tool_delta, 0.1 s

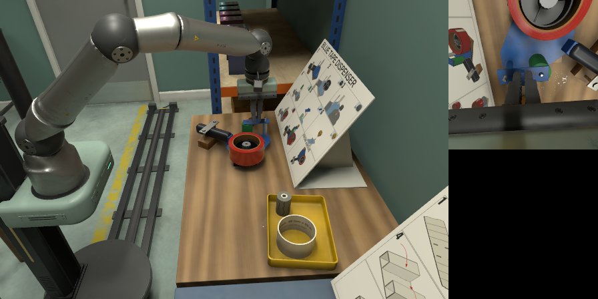R 76 496 844, 0 100 0, -100 0 -4, 5. Base. Camera 589, -3 59 81, 100 5 0

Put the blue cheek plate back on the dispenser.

R500500501500500500513 B500500500
